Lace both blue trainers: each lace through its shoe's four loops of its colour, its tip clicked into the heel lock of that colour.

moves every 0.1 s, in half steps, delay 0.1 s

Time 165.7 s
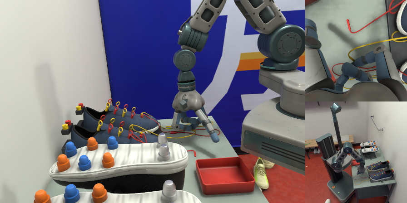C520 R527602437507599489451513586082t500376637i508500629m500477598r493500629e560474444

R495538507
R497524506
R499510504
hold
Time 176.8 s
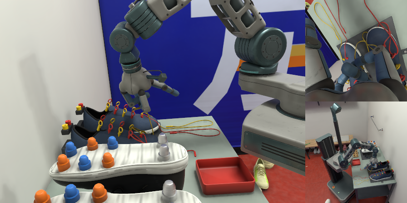C520 R484574437510596527409520464083t500374636i507500632m500476598r493500632e539476425

R436498494511416506500
R453516486509428507500
R473528478507442507500
R494530469505462505500
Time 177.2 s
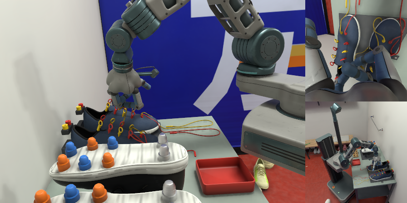C520 R471573436488593534443522421083t500374636i507500632m500476598r493500632e538476422

R513528465502482502500
R523524465500494502500
R524520469e511508489
R517516476e507506491
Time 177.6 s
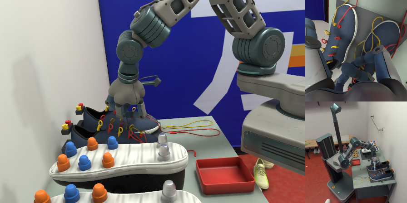C520 R472579429480592533458523412083t500374636i507500632m500476598r493500632e539476419

R512510485
hold
hold
R500500500
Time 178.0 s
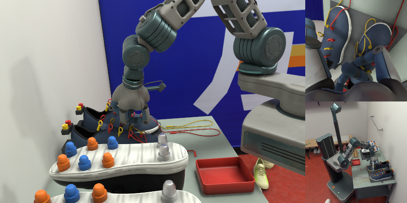C520 R474581425480592533458522412083t500374636i507500632m500476598r493500632e540477418

hold
hold
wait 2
R499502494500504500500i496500497r504500497
R496504487500508498500
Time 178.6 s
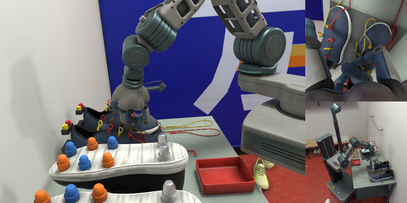C520 R474582425480592533458522412083t500374636i507500632m500476598r493500632e540477418

R494504481500510498500
R492504481500508498500
R492504481
R492504483500502500500i498500498r502500498
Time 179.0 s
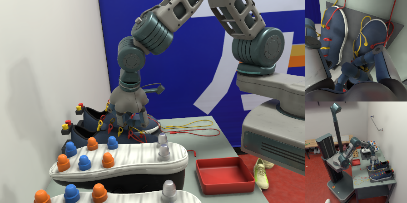C520 R473582422483593534453523415083t500374636i507500632m500476598r493500632e537479415

R492500485493500505500
R494498487483498508500
R495500489470496514500
R495502491461494517500
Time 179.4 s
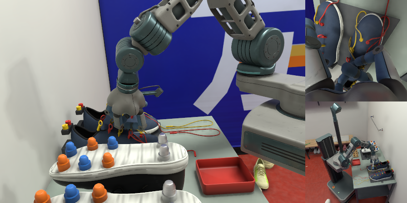C520 R472583418481594529452517414083t500374636i507500632m500476598r493500632e538479415

R497500492464494515500
R495500489472496512500
R495504491481496510500
R496508497485498506500
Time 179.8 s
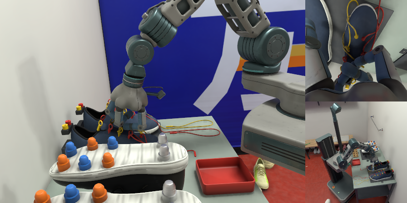C520 R470583416470595506455491411083t500374636i507500632m500476598r493500632e544476425

R498510500491498505500r501500499
R498510502496498503500
hold
R498504502i499500500
